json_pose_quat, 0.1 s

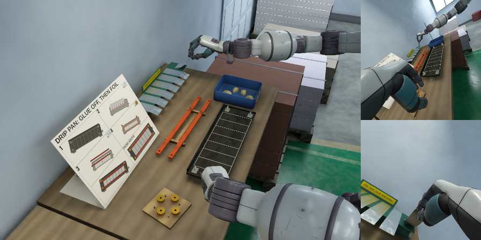R 975 -281 147, 71 0 -71, 71 0 71, 0, tips 22 48 153, 30 65 154, 6 65 154. L 583 517 163, 10 -14 -98, -57 81 -17, 34, tips 21 -31 153, 30 -85 155, 6 -85 154. Base. Camera 425 1113 962, 31 -71 -64, -92 -40 0
{"right": {"position": [0.975, -0.281, 0.147], "rotation": [0.270, 0.653, 0.654, 0.271], "gripper": 0.000, "thumb": [0.022, 0.048, 0.153], "index": [0.030, 0.065, 0.154], "middle": [0.006, 0.065, 0.154]}, "left": {"position": [0.583, 0.517, 0.163], "rotation": [0.025, -0.301, 0.950, -0.083], "gripper": 0.034, "thumb": [0.021, -0.031, 0.153], "index": [0.030, -0.085, 0.155], "middle": [0.006, -0.085, 0.154]}, "base": [0.000, 0.000, 0.000]}

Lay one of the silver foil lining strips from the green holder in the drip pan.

{"right": {"position": [0.959, -0.271, 0.185], "rotation": [0.269, 0.653, 0.655, 0.269], "thumb": [0.022, 0.059, 0.149], "index": [0.029, 0.058, 0.152], "middle": [0.006, 0.061, 0.153]}, "left": {"position": [0.582, 0.517, 0.163], "thumb": [0.022, -0.031, 0.153]}}
